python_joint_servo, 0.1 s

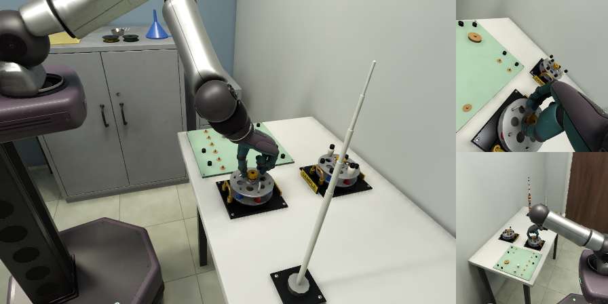R joints 8 68 -58 98 110 65 -111, 480 -333 66, 0 0 -100, 100 -6 0, 33, tips 13 20 125, 23 68 125, 6 67 125, -10 40 64, -22 40 58. Torso joints 663. Base. Camera 152 -760 486, 42 71 -57, 87 -48 4
arm.servo_j([0.143, 1.190, -1.015, 1.702, 1.928, 1.131, -1.932])
arm.gripper.move(0.033)
arm.move_thumb(0.013, 0.020, 0.125)
arm.move_index(0.023, 0.068, 0.125)
arm.move_middle(0.006, 0.067, 0.125)
arm.move_ring(-0.010, 0.040, 0.064)
arm.move_little(-0.022, 0.040, 0.058)
torso.move(0.663)
base.move(0.000, 0.000, 0.000)

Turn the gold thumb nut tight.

arm.servo_j([0.144, 1.172, -1.022, 1.781, 1.944, 1.163, -2.005])
arm.gripper.move(0.024)
arm.move_thumb(0.015, 0.028, 0.124)
arm.move_middle(0.006, 0.066, 0.125)
arm.move_ring(-0.010, 0.040, 0.065)
arm.move_little(-0.022, 0.041, 0.058)
